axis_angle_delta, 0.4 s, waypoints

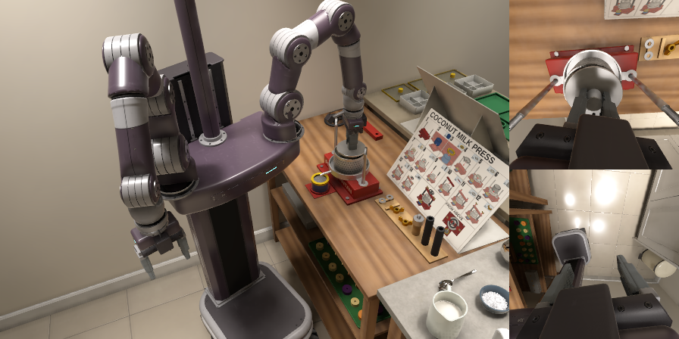R 281 -319 1098, 1 0 -100, -1 -100 0, 78. L 77 475 937, 0 0 -100, 87 -50 0, 27. Base. Camera 931 -422 1831, -68 38 -63, 56 82 -11

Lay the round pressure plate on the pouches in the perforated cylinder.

right position: -0.1 0.0 0.0
left position: -0.6 -0.2 -1.0; rotation: 1.00 0.07 0.07 0.4; gripper: 0.0
base: 0.0 0.0 0.0
